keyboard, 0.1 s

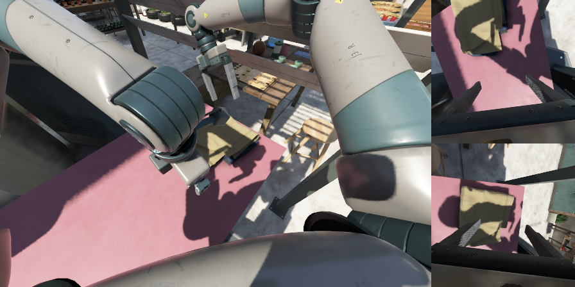R 34 343 505, 34 86 -37, 58 -50 -64, 128. L -85 352 182, -11 97 23, 65 24 -72, 128. Base. Head -12 52. Camera 575, 0 79 61, 100 0 0

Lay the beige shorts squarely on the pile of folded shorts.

esc
